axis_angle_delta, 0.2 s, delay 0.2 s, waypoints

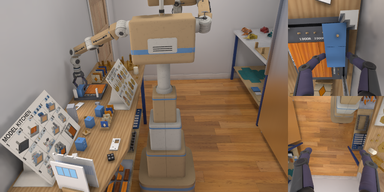R 391 -120 398, 0 0 -100, 0 100 0, 126, tips 0 -74 146, 0 74 147. L 146 721 82, 0 -1 -100, -1 100 -1, 52, tips 0 35 146, 0 -34 146. Base. Camera -1609 -23 959, 87 10 -49, 8 -99 -7

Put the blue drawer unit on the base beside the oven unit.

right position: 0.0 0.1 0.0; rotation: 0.72 -0.69 -0.09 0.1
left position: 0.0 0.0 4.0; rotation: 1.00 -0.06 0.01 0.8; gripper: 5.3; thumb: 0.0 0.0 0.0; index: 0.0 -0.1 0.0
base: 0.0 0.0 0.0
